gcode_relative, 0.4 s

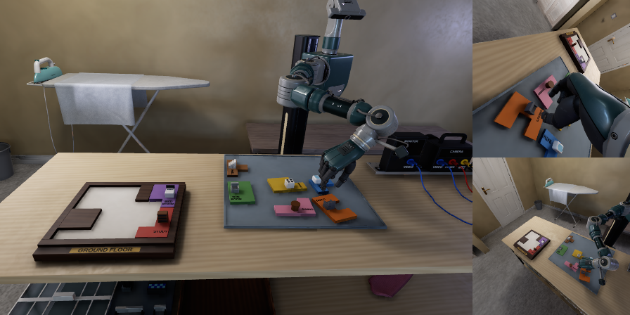R 514 -547 100, -17 6 -98, -29 -96 -1, 22, tips 15 21 124, 15 73 126, 7 44 74, -10 40 66, -21 39 60. Base. Camera 880 -1204 531, -69 56 -45, 61 79 4

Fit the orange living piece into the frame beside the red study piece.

G91 G1 X0.8 Y1.3 Z0.3 A0.0 B0.0 C0.0 S22.1
M100 (base) 0.1 0.1 0.0
